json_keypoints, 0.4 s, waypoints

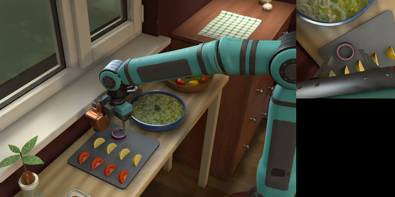R 596 193 51, 0 0 -100, -100 5 0, 71. Camera -127 819 885, 54 -59 -60, -73 -68 0
{"arm": {"points": [595.8, 192.7, 171.3, 641.2, 190.3, 51.3, 550.4, 195.0, 51.3]}}

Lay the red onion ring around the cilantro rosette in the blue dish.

{"arm": {"points": [596.5, 193.1, 150.0, 642.0, 190.8, 30.1, 551.2, 195.4, 30.0]}}
